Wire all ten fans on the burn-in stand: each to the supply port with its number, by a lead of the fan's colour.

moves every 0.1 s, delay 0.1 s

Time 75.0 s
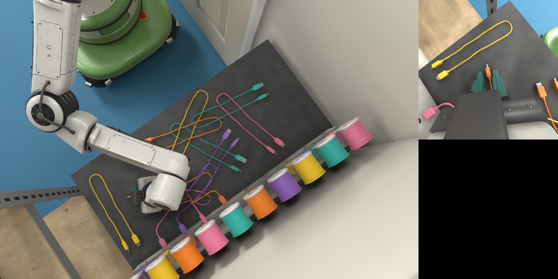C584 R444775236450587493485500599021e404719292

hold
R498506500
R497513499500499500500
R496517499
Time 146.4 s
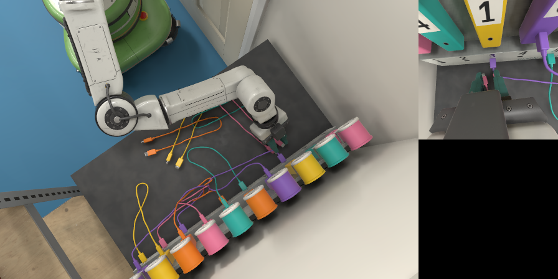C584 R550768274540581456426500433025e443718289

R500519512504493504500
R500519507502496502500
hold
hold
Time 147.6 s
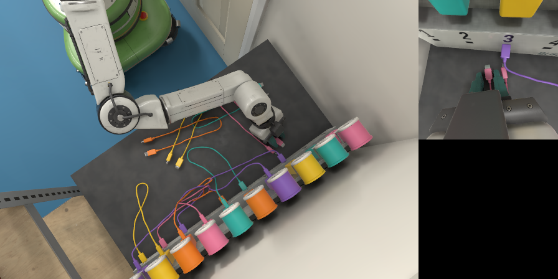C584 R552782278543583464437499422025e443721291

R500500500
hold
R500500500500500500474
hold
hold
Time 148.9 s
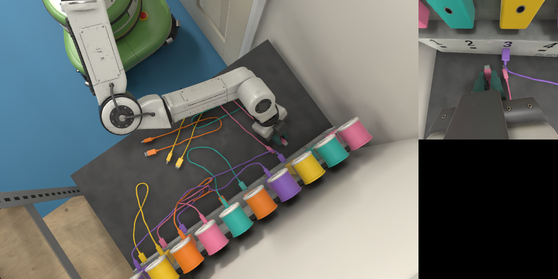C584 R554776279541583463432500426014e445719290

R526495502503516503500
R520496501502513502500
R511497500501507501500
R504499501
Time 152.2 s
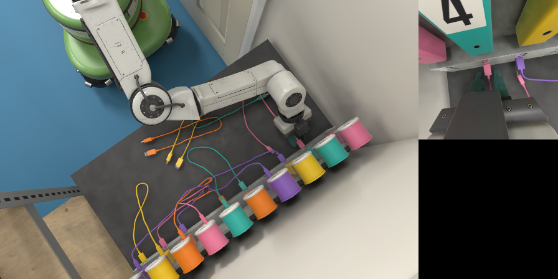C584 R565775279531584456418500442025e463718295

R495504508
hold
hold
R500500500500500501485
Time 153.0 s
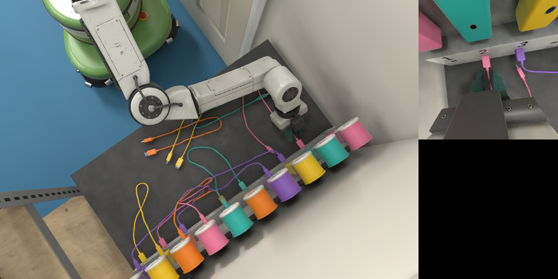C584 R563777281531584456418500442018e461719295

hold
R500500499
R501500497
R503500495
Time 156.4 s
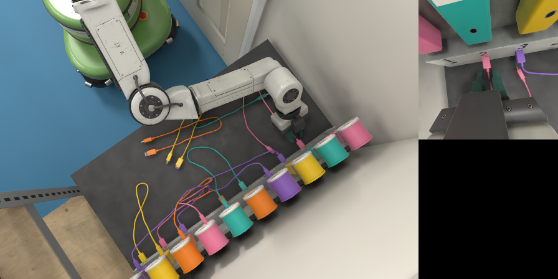C584 R564776281531584456418500442020e461719295

R465487494502487501500
R457499487502484502500e445496484
R456508486502483502500e446496488
R471515487502487502500e462498494
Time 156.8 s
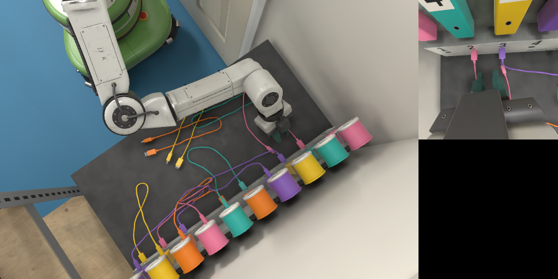C584 R550770279536586463428500430020e444717289

R492520488501494501500e489502500
R505517491
R504508496
R501501499500500500500
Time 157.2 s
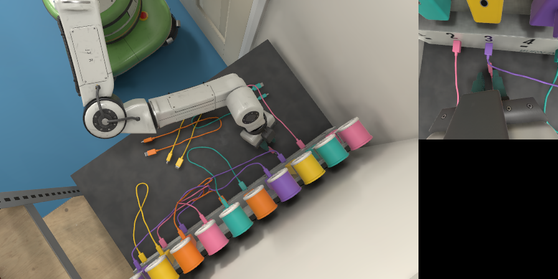C584 R544777275539587469437500422020e436717288

hold
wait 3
R501499500
hold
hold
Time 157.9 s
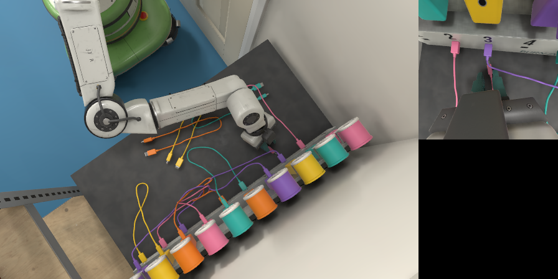C584 R544778274539587469437500422020e437717288

hold
R502504497500499499500
R504509495499498499500
R505511495499498499500
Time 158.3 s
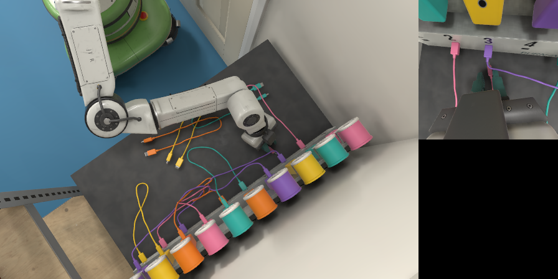C584 R545779273540586469438500422020e437718288

R504510496
R502506497500499500500
R501502499
hold
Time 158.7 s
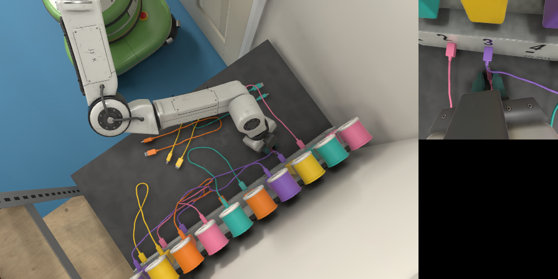C584 R547782272541586469439500420020e438719289

hold
R500500500500500500479
hold
hold
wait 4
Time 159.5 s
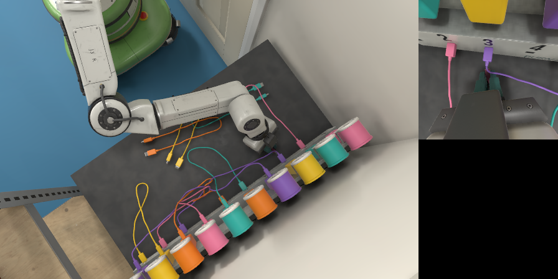C584 R547782272541586469439500420010e438719289

hold
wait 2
R492495507
R484489513
R488475512500501500500e487492494
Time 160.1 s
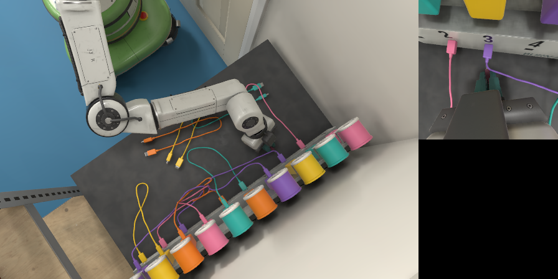C584 R544781274541586469440500420009e437719289

R499464510500502500500e500483491
R518466514501505501500e523485495
R534475520501509501500e545490501
R542481523501511502500e555492506
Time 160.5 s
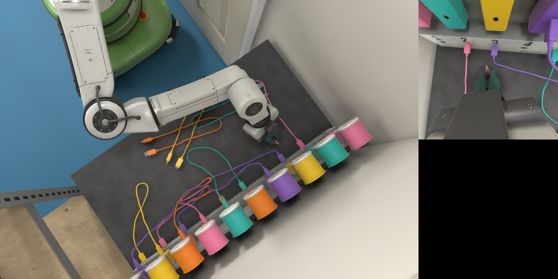C584 R547768280539586468435500424009e437715287

R543481522501511501500e557491510
R543482522501511501500e556489514
R542482522501510501500e555489518
R537484520501509501500e546489518
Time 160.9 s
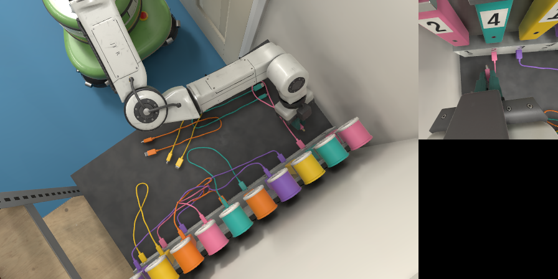C584 R563761288532588464425500434009e461711291

R528488515501507501500e535491516
R516492508501504500500e519494509
hold
hold
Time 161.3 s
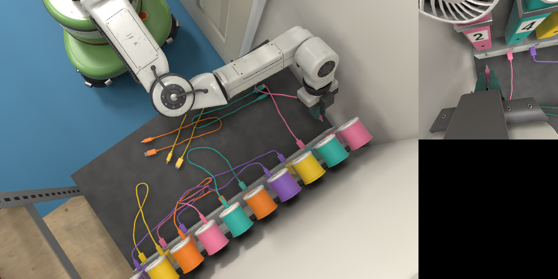C584 R576756295526589462418500443009e477707297

hold
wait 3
R499500500
hold
hold
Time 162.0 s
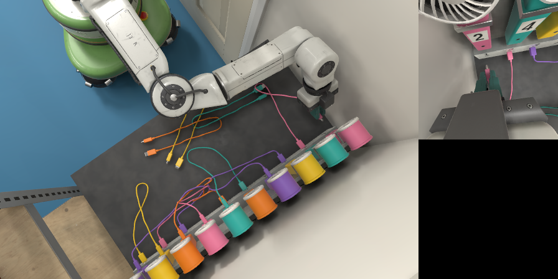C584 R576756295527589462418500443009e477707297

R500500500
hold
R504497494
R511491484
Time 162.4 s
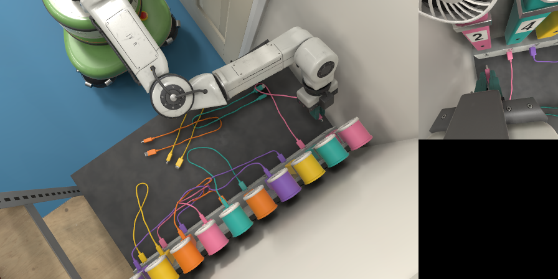C584 R576756294527589462418500443009e477707297

R514489479
R513492483
R510495486
R507498489
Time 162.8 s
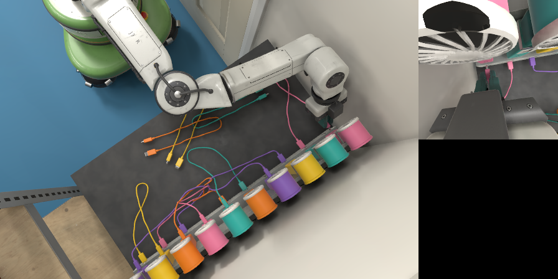C584 R581753287526589462418500443009e480704298

R507500489e505494501
R507500489
R506500490
R506500490
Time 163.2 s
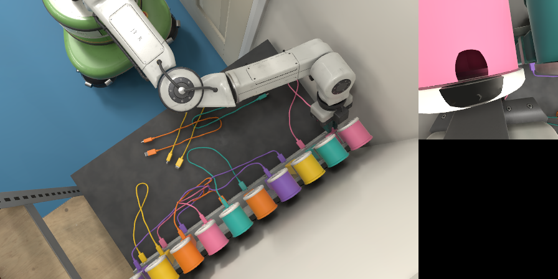C584 R583753285525590463418500442009e483701299

hold
hold
R507500489
R508500488
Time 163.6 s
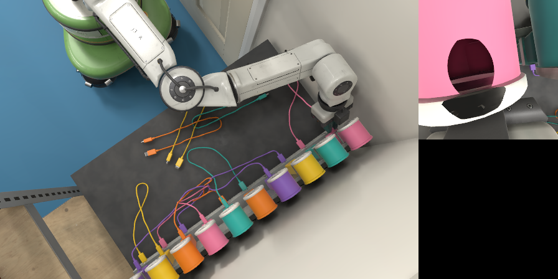C584 R583753284525590464418499442009e483701299

hold
hold
hold
R502499496
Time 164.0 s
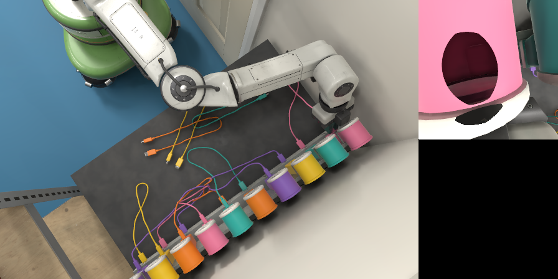C584 R583753284524590465418499442009e484701299

R498499501
R498499502
R498499502
hold
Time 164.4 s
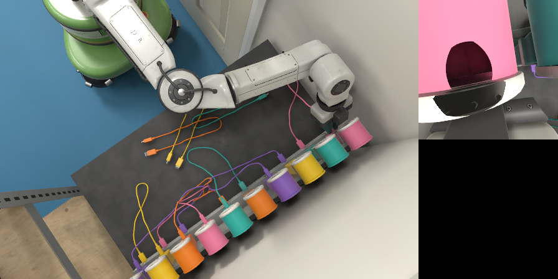C584 R583753284527589462418500442009e482702298

hold
R498499502500500501519
hold
R498499502
hold
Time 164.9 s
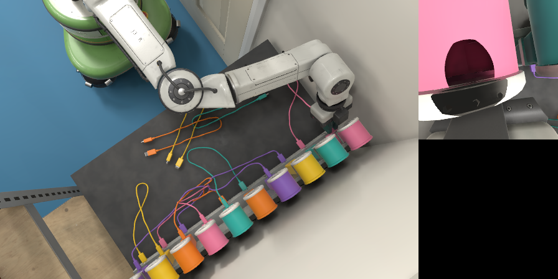C584 R583753284527589462418500442015e482702299

hold
hold
R495493503500501500500
R487483508500503499500
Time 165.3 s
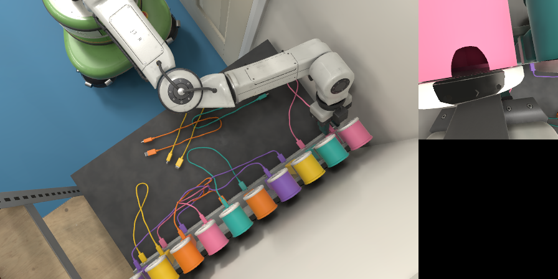C584 R582753285526589462418500442028e482702299

R475483506499507499500e483499488
R462497500499513500500e477507488
R453508494499518500500e472514489
R451512493499519500500e470518491
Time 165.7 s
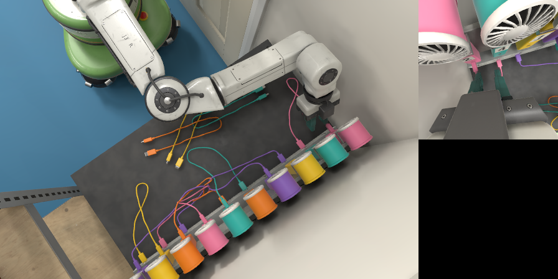C584 R570749286522588458411500455028e475703294

R451512493499519500500e471519493
R450512493499519500500e471520495
R450512493499519500500e471519497
R451512493499519500500e471517498
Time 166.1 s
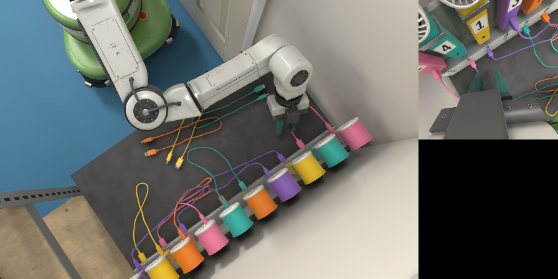C584 R549753282510587452402501481028e462711291

R451512493499519501500e472504493
R451512493499519501500e471488486
R451512493499519500500e472479484
R450512493499519500500e473477485
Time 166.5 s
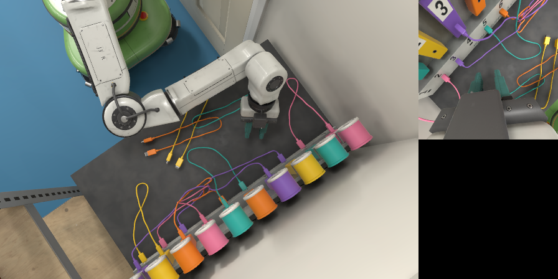C584 R528758279496586450400501509028e449713288

R451511494499519501500e475474486
R451511494499519501500e477471487
R451511494500519501500e476471489
R451511494500519501500e474487495
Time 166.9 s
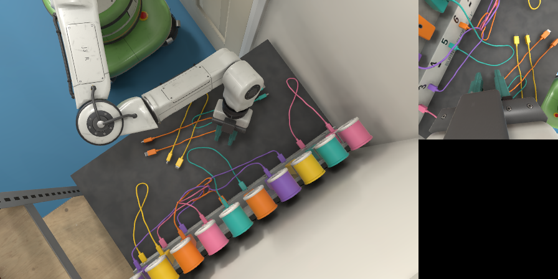C584 R507764277482585451407501536028e438702281

R452510494499519501500e470502500
R452511495499519501500e467509503
R452511495499519501500e466511505
R452511494499519501500e465509506
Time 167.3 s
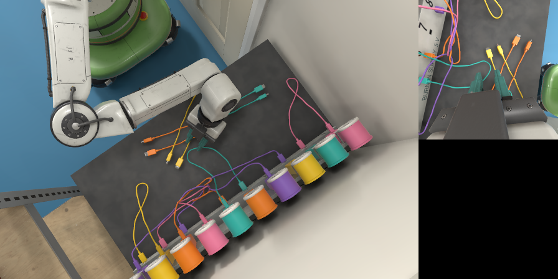C584 R485768274467585458421500561028e425700281

R452511494499518501500e465508507
R452511495499518501500e465508509
R456510496500517501500e469507510
R463508496500515501500e474505509
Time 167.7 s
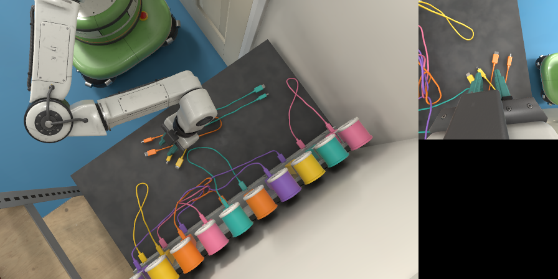C584 R465773272456584467440500580028e409704284

R475506497500510501500e483503506
R489503499
R498500500500501500500
hold
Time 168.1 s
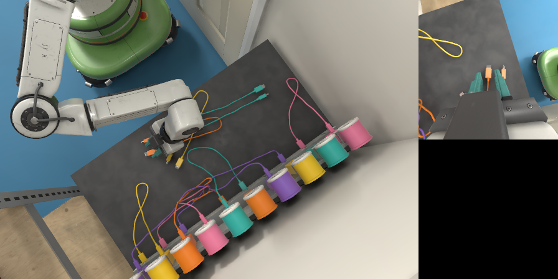C584 R456776271452583473450500587028e401705286

hold
hold
hold
R501499501
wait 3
R499507498500501499500
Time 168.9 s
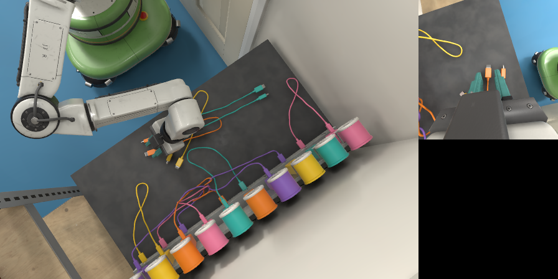C584 R456775271452583473451500587028e401705286

R497514496
R496516496501502499500
R497515496501502498500
R498509498
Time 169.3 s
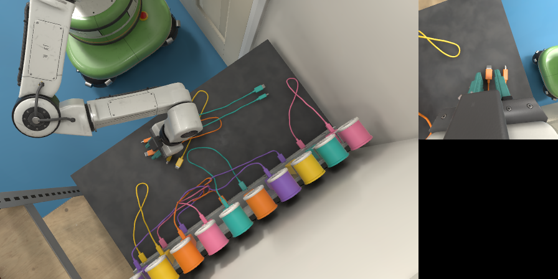C584 R455780269452584474452500588028e401707288

hold
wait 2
R500500500500500500471
hold
hold
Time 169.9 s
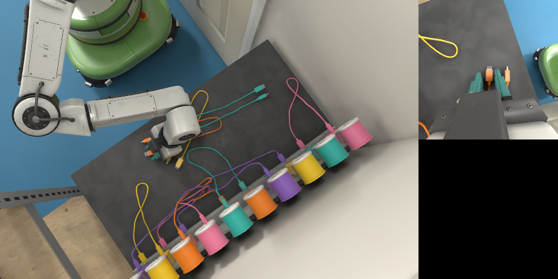C584 R455782269453585475453500588028e400709288

hold
hold
hold
R501497500
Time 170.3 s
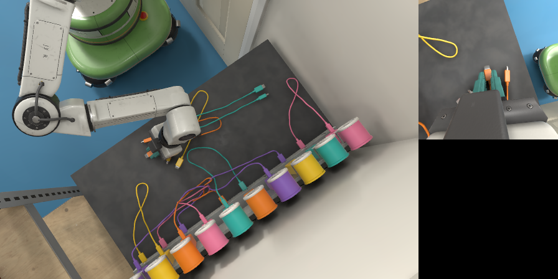C584 R455783269453585475453500588014e400709288

R504486501500497500500e501490496
R507476501500493500500e500484494
R507480500500488500500e499484494
R507489498500483500500e499485495
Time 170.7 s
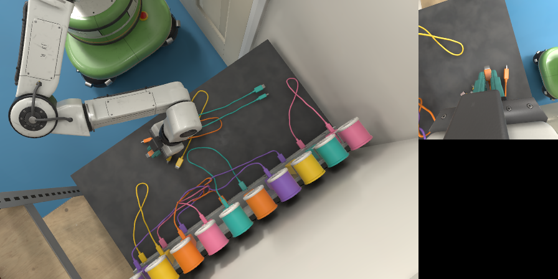C584 R457777269455585473449500586014e400705287

R507494496500481500500
R507494496500481500500
R508495494500481500500
R511494491500481500500
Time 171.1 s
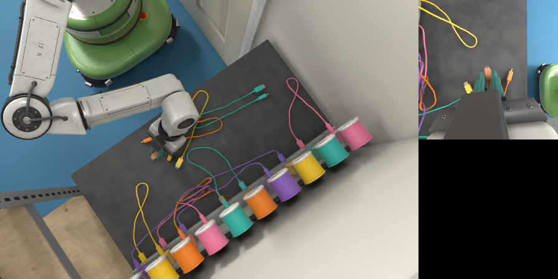C584 R460773268465585460425500566014e399699285

R513494489500481500500e500484496
R514494488500481500500e500483496
R514494487500480500500e498483497
R514494487500480500500e497484498
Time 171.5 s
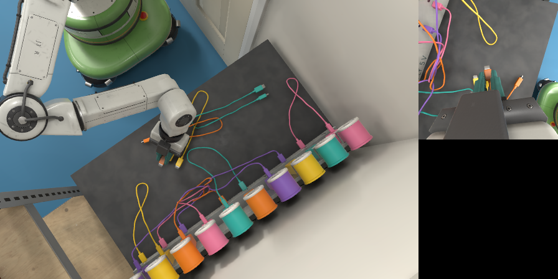C584 R466771263477585452409500542014e399693284

R514494488500481499500e499483498
R514494488500481499500e497485499
R515494488500481500500e498487499
R514493488500481500500e497488500
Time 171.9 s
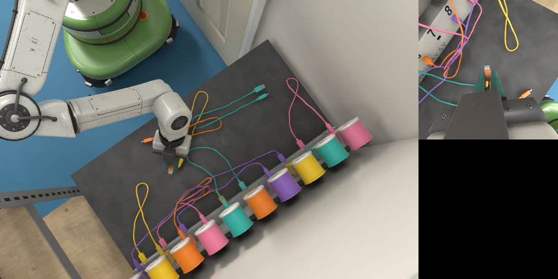C584 R472769257492585447401500514014e398686283

R515493487500481500500e497487500
R514494487500481500500e497486500
R516493486500481499500e498486500
R517493484500481499500e500486499
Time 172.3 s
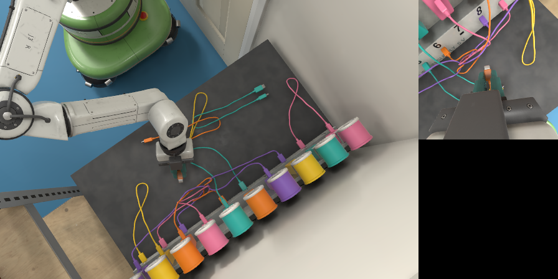C584 R478766252507585447401500486014e397680283

R519494482500480500500
R520496481500480500500
R521496479500481500500
R521503478500482500500
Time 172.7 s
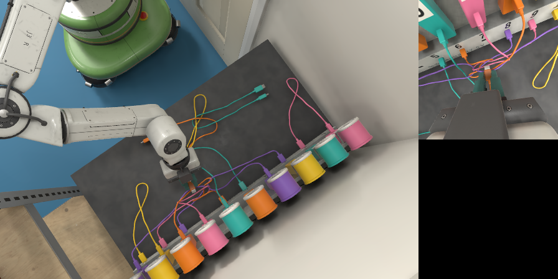C584 R487764244522585452409500458014e398674282

R517517478500487500500e516506495
R510529477500492500500
R501524474e506523499
R493512473e497518502
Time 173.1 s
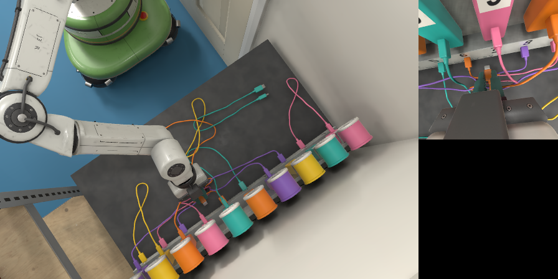C584 R493772234530585457418500443014e405677280

R492504482
R496501494500500500500
hold
hold
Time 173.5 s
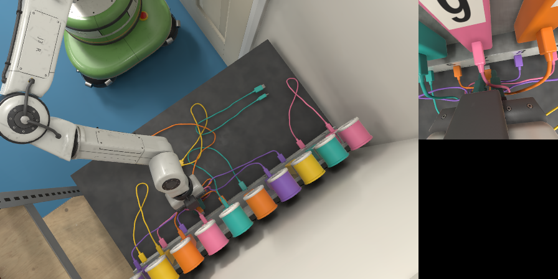C584 R491774227530585457418500442014e404681280

R500500500
hold
R502500498
R505500493
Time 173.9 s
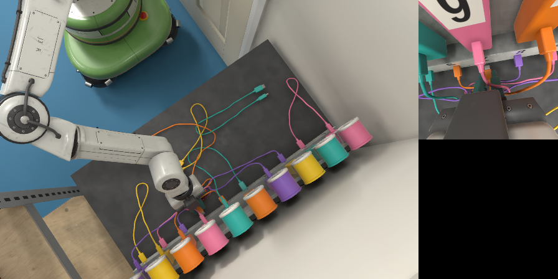C584 R491774227530585457418500443014e404681280

R507499490
R508499490
R507499491
R507499490499500499500
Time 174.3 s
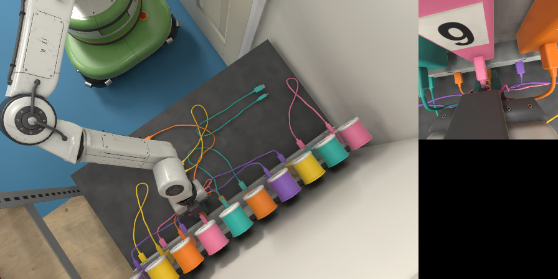C584 R493774224530585457418500443014e408681280

R507499490
hold
hold
R501499497
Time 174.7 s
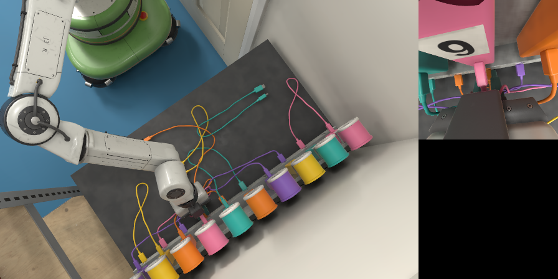C584 R494774223530586458418501443014e410680279

R499499502
R498499503
hold
hold
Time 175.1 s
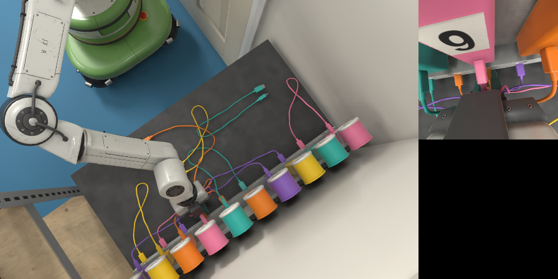C584 R494774223531584456418500443014e408682280

R499499502501500500511
hold
hold
hold
hold
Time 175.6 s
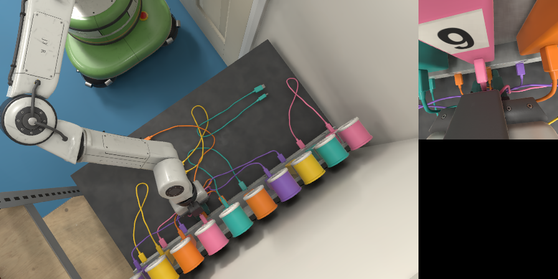C584 R494774224531585457418501443025e407682280

hold
R496494505e497491500
R490485515
R484476524500499500500
